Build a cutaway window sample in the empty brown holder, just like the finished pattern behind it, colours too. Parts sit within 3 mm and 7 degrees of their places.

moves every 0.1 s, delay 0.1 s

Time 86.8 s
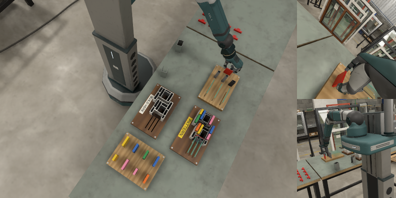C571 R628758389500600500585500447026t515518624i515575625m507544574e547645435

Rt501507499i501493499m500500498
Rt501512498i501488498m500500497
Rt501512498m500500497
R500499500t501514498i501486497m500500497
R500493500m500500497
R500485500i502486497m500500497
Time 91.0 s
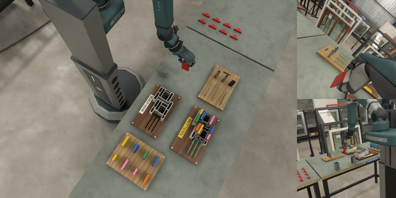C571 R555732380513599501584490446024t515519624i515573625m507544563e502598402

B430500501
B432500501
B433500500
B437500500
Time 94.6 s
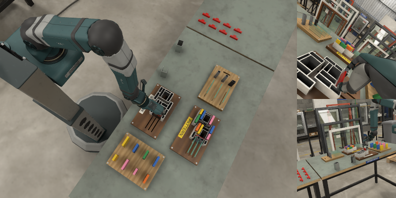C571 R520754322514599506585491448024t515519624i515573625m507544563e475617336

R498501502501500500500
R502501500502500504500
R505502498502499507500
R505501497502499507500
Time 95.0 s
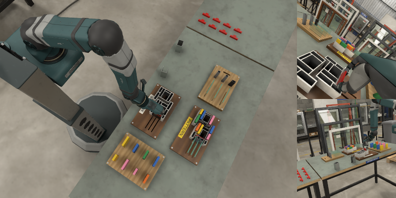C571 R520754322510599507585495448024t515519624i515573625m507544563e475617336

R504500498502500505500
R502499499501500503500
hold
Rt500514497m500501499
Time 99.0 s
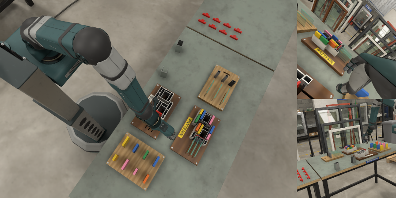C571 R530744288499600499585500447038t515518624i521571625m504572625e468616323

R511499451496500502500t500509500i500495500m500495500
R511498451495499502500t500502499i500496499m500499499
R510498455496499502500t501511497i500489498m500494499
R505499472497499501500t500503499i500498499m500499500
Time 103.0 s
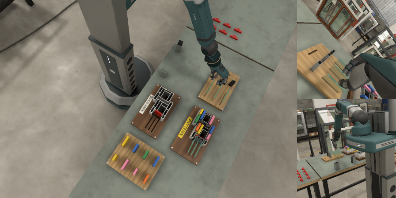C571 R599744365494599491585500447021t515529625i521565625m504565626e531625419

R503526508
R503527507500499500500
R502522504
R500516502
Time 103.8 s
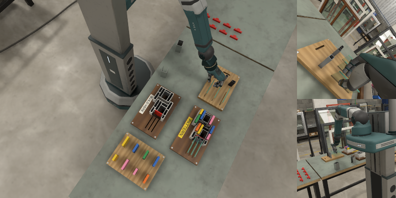C571 R600758367495599491585500448021t515529625i521565625m504565626e534635418

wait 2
Rt500506500i500496500m500494500
hold
Rt500506500i500495500m500494500
Rt500505500i500495500m500494500
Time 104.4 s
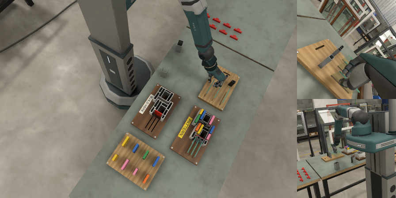C571 R600758367495599491585500448013t515533625i521562625m504560626e534635418

Rt500505500i500495500m500494500
Rt500505500i500495500m500494500
Rt500505500i500495500m500495499
Rt500500499i500495500m500499499
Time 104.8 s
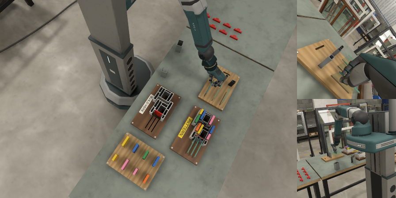C571 R600758367495599491585500448003t515538625i521556625m504554626e534635418

Rt500505498i500499499m500497498
Rt501510497i500497498m500496498
Rt501516495i499494497m500494498
Rt501516495i499493497m501494497
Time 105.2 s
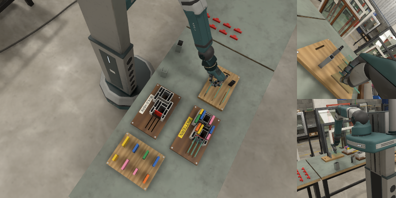C571 R600758367495599491585500448001t515538625i521554625m504554626e534635418

R500499500t501514495m501493497
R500493500i500492497
R500485500
R499478500
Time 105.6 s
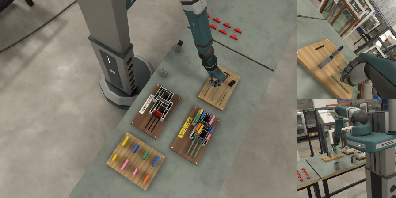C571 R600757367495599491585500448000t515540625i521554625m504554626e534635418

R499473500
R500465500
R500459501
R498459508502500501500
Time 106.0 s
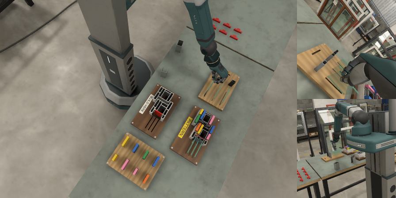C571 R600745367495599491585500448000t515540625i521554625m504554626e532625420

R495464517503500502500
R493479529505500503500
R491494540507500504500
R490500544508501505500
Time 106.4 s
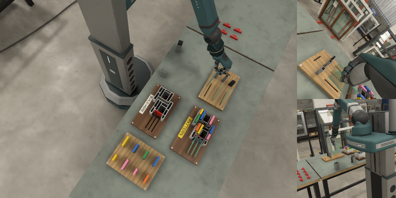C571 R598730375493600495585504448000t515540625i521554625m504554626e529611425

R489501545508500506500
R489501545508500506500
R490501546507500506500
R491501546507499506500
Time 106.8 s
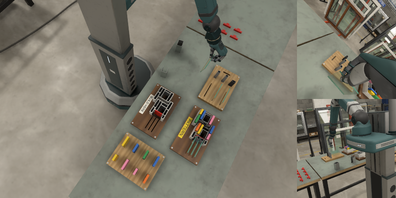C571 R593731397485598508584518449000t515540625i521554625m504554626e529604434

R491501545507499506500
R490502546506499506500
R490501543506499506500
R494501527
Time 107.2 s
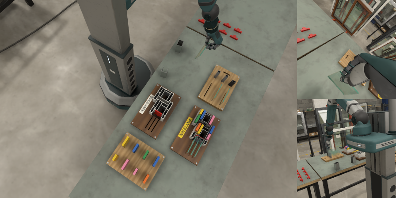C571 R589731415477596516583528452000t515540625i521554625m504554626e529601440

R499500509501500502500
hold
hold
R500500501500500500500
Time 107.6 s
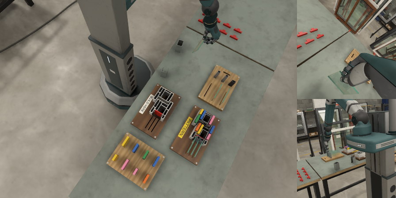C571 R587731421473595519582532453000t515540625i521554625m504554626e530600443

hold
B498500500
B493500500
B485500500
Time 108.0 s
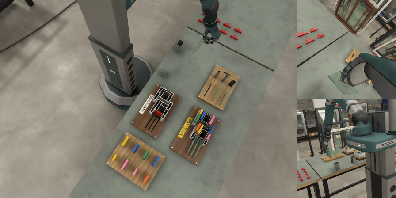C571 R587732422473595519582532453000t515540625i521554625m504554626e530600442

B476500500
B468500501
B461500501
B455500501
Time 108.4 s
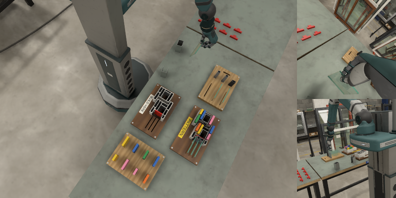C571 R582732413473595519582532453000t515540625i521554625m504554626e525600434

B449500501
B443500502
B438500502
B435500502
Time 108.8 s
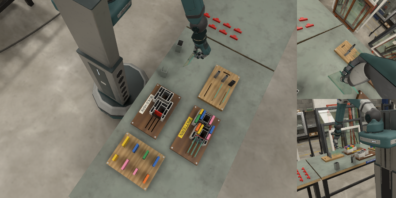C571 R568732392473595519583532454000t515540625i521554625m504554626e509600410

B433500501
B431500501
B430500502
B430500502
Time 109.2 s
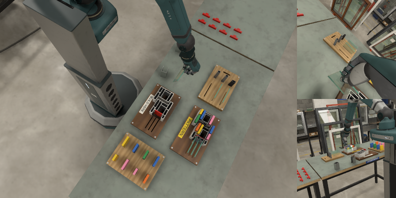C571 R555731371473595519583532454000t515540625i521554625m504554626e497600391

B431500502
B433500501
B437500501
B441500501
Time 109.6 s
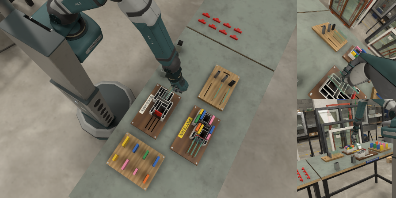C571 R537731342473595519583532454000t515540625i521554625m504554626e478600360

B445500502
B451500502
B458500501
B464500500
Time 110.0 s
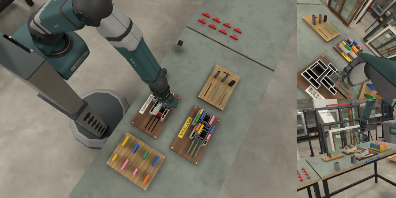C571 R526731325473595519583532455000t515540625i521554625m504554626e469600345

B471500500
B479500501
B488500500
hold
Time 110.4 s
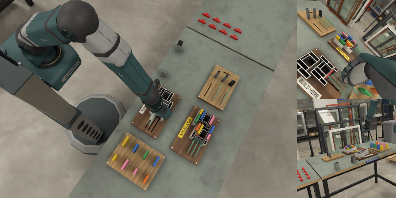C571 R519731313473595519583532455000t515540625i521554625m504554626e461600333

hold
hold
Rt502514495m500492496
hold
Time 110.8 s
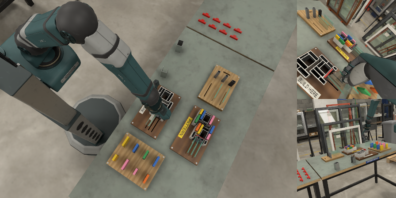C571 R519731313473595518583532455000t515540625i521554625m504554626e461600333

hold
hold
hold
hold
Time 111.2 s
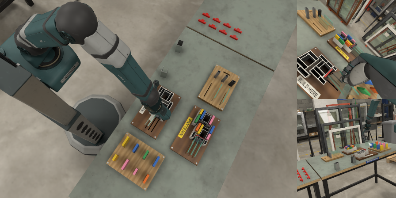C571 R519731313473595518583532455000t516540625i521554625m504553626e461600333

R500504499499496500500
R500510498497493500500
R500517498498495500500
R499523499
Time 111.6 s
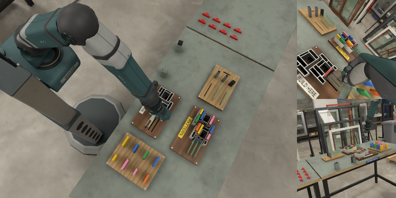C571 R519734313472595515586531459000t516540625i521554625m504553626e462601333

R499526499
R500527500
R500525500
R499521501
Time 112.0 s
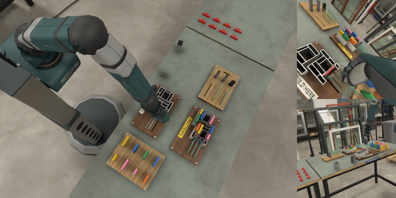C571 R519745312472595514586532460000t516540625i521554625m504553626e467609330

R499513505
R498507509
R498504507500500499500
R499503502
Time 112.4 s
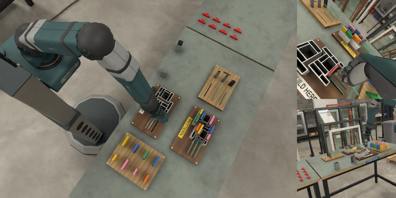C571 R518751314472595515586532460000t516540625i521554625m504553626e470614330

R500503500
R501503500
hold
R500500500499500498500
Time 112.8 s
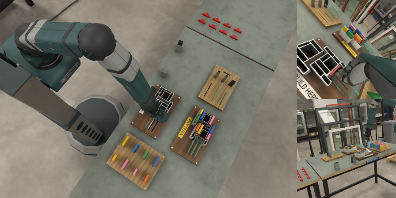C571 R518753315473595514586531460000t516540625i521554625m504553626e471615330

R499500500498501495500
R497499500497501493500t500514495
R493498501496501490500
R491497502496502487500
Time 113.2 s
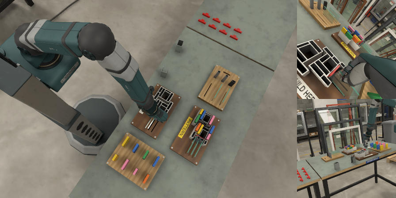C571 R518753315479597512588524459000t516540625i521554625m504553626e470614330

R490498503496503486500
R489499503496502488500
R490500503497501491500
R493501502498501494500
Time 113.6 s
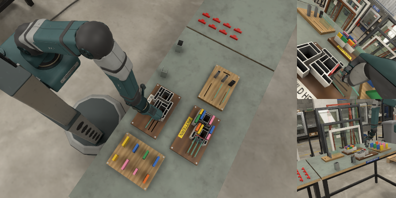C571 R515752316498600506589504455000t515540625i521554625m504553626e469613330

R496502501
R498503501
R500505503501500500500
R502506504
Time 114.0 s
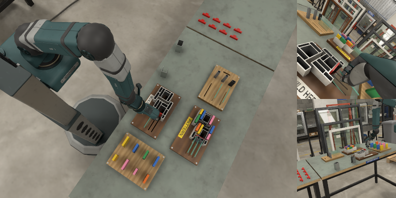C571 R513753316504600504589499454000t515540625i521554625m504553626e470614330

R502504503
hold
hold
R500502503500500499500
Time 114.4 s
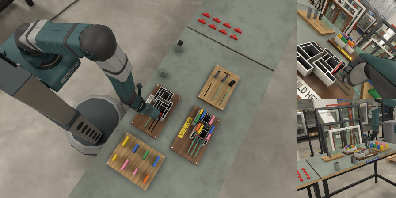C571 R513755317504600505589499454000t515540625i521554625m504553626e471616330

R501504505
R501505504501501499500
R500505503501501499500
hold
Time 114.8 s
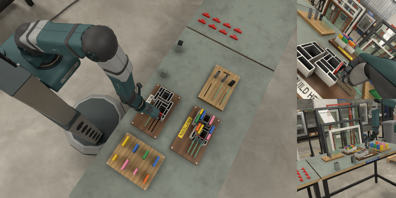C571 R514756319505600505589498454000t515539625i521554625m504552625e472617331

R500502501
hold
hold
Rt500510497i499494498m501495498
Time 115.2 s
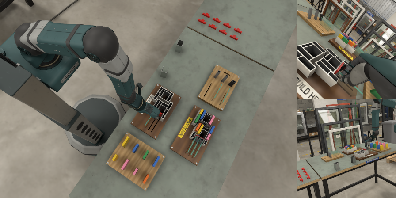C571 R514757319505600506589498454000t515539625i521554625m504552625e472618331

Rt500504499i500498499m500498499
Rt500499500i500501500m500501500
Rt500497500i500503500m500503500
Rt500495500i500505500m500505500
R500500501500500499500t500494500i500507500m500508500
Rt500496500i500504500m500506500
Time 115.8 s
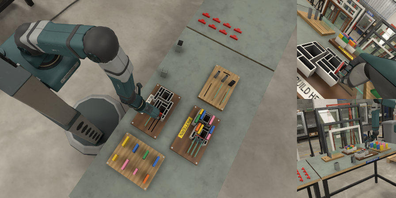C571 R514757319506600506589498454007t515535625i521558625m504557625e473618331

Ri500501500m500503500
R500498500
R500492500
R500485499t500501500
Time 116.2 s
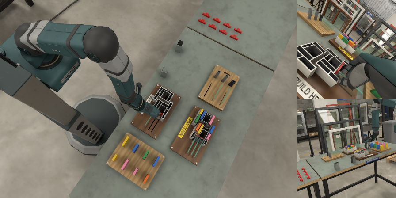C571 R514755319506600506588497453013t515533625i521561625m504561626e472617331

R503479496
R507476492500500501500
R516484482499501501500
R526493471499502501500
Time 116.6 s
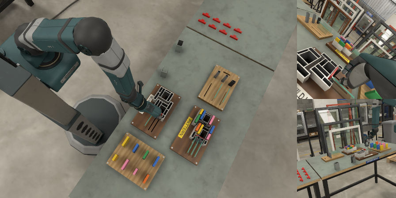C571 R516747317506600505588497453012t515533625i521560625m504561626e469611332

R531497465499502501500
R531497464499502501500
R530497464499502501500
R530497464499502501500
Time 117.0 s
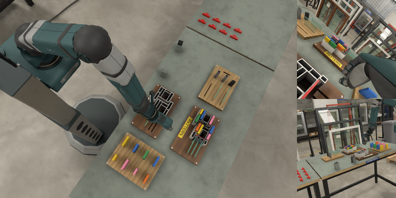C571 R529746302504600504587499450012t515533625i521560625m504561626e468613327

R531497464498501501500
R531497464
R530497465498501501500
R530497464
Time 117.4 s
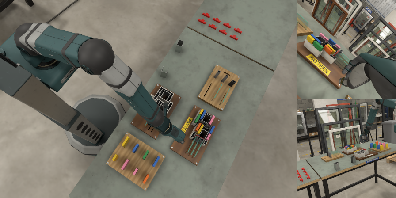C571 R543745286502600502586500449012t515533625i521560625m504561626e470620322

R530497464498501501500
R528497467
R517498480
R505499493
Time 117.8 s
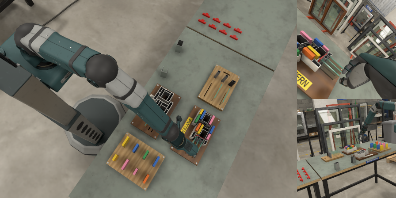C571 R555744271500600501586501448012t515533625i521560625m504561626e471632317

hold
hold
hold
B505500500
